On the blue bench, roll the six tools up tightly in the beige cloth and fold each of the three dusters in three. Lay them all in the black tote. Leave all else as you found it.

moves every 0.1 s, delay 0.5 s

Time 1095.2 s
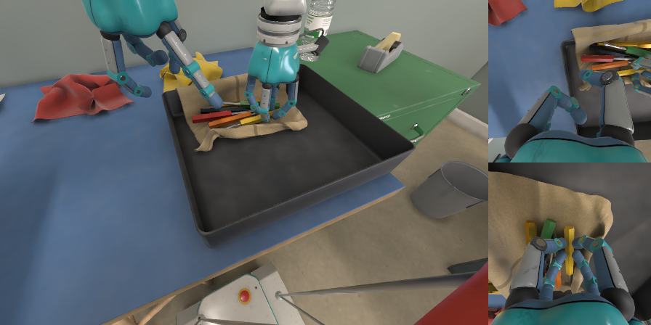C551 R514556327500600500466500406016t500485622i514500623m500514622r485500623e585495322 L470532315490597523553486583043t500528623i482500579m500472623r401500606e413475267 E474552

R500498499i485500491m500485491r516500491
Rt500509496i483500491m500483491r517500491
Rt500510495i482500490m500482490r518500490
Lr501500500
Lt500506502i505500514m500494502r504500503
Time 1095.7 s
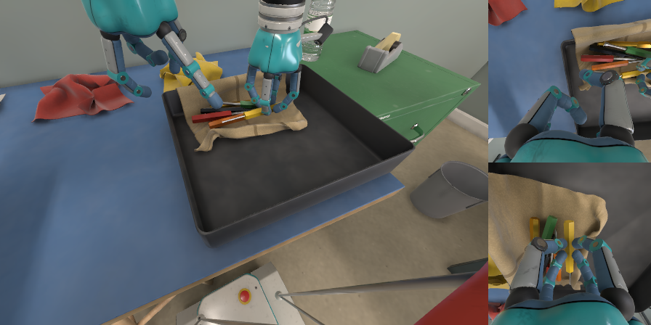C551 R514554327500600500466500406015t500486622i514500623m500514622r485500622e585493323 L470532315490597523553486583043t500528623i483500579m500472623r401500606e413475267 E474552

Lt500521504i529500539m500480504r511500509
Lt500533502i561500546m500465502r518500512
Lt500536498i581500531m500463498r519500511
Lt500525496i565500510m500473496r513500506
Lt500513497i542500496r506500502
Lr500500499
